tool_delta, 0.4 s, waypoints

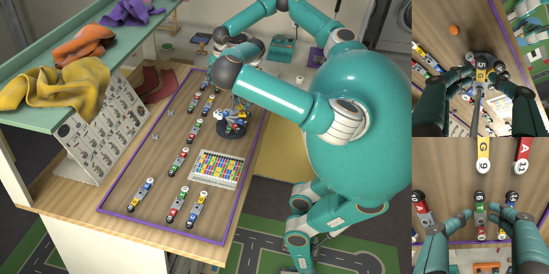R 56 874 1377, -2 100 9, -97 -5 23, 29, tips 0 -24 146, 12 22 147, -12 22 146. L 138 809 1119, -12 99 2, 59 9 -80, 28, tips 0 23 145, 12 -22 146, -12 -22 146. Base. Camera 930, 0 66 75, 100 0 0

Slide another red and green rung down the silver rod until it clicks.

R503501528500500500491t500505500i500495500m500496500 L475475499490485504500t500500500i500501500m500501500 B500500500
